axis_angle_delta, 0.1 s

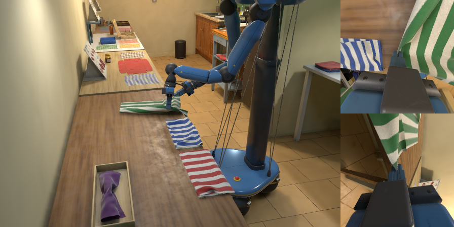R 452 -154 824, 89 0 -46, 46 0 89, 5. L 554 106 858, 14 17 -98, -20 -96 -19, 2. Base. Camera 846 1639 1540, -18 -89 -42, -98 20 -2

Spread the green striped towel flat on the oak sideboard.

right position: 0.0 0.0 0.0; rotation: -0.83 0.53 0.17 0.1; gripper: 0.0
left position: -0.3 0.2 -0.9; rotation: -0.11 -0.31 0.94 2.1; gripper: 0.0
base: 0.0 0.0 0.0
